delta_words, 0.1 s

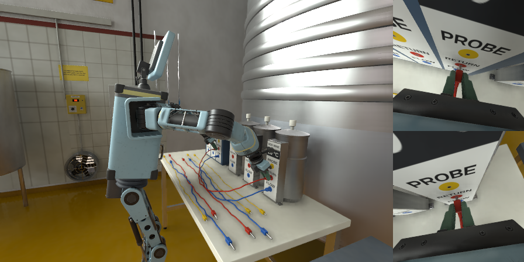R 374 413 920, 52 83 20, 35 0 -94, 15. L 159 414 1480, 53 82 21, 38 0 -93, 16. Base. Camera 546, 0 18 98, 100 -1 0

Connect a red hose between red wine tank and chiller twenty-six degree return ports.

R right 16 away 7 tipright 1 close 15 L right 19 down 1 away 7 tipaway 1 tipright 1 close 16 B500500500
